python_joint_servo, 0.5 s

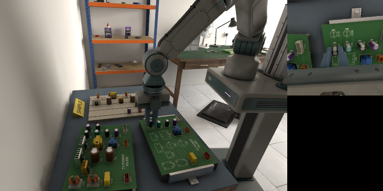R joints -51 51 -29 96 35 42 81, 527 275 62, 0 0 -100, -98 -22 0, 14. Torso joints 564. Camera 592 774 423, -6 -89 -45, -100 5 4
arm.servo_j([-0.890, 0.895, -0.510, 1.683, 0.608, 0.732, 1.421])
arm.gripper.move(0.014)
torso.move(0.564)

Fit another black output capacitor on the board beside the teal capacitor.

arm.servo_j([-0.878, 0.913, -0.495, 1.686, 0.626, 0.702, 1.414])
arm.gripper.move(0.000)
